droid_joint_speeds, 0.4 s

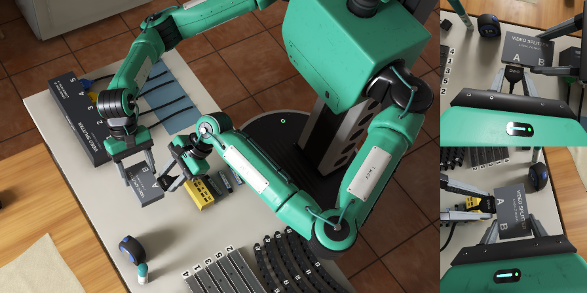R joints 65 17 -53 76 -99 83 -41, 696 2 863, 2 57 -82, 100 -3 0, 66. L joints 81 28 -85 108 48 -85 -101, 638 53 863, 57 -2 -82, -2 -100 1, 39. Torso joints 518. Camera 1015 610 2157, -36 -38 -85, -83 54 11

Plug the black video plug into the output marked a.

[0.00, -0.01, 0.00, -0.01, 0.04, 0.04, -0.03, 0.50, 0.00, -0.01, -0.01, -0.04, -0.03, 0.01, 0.00, 0.73, 0.000]
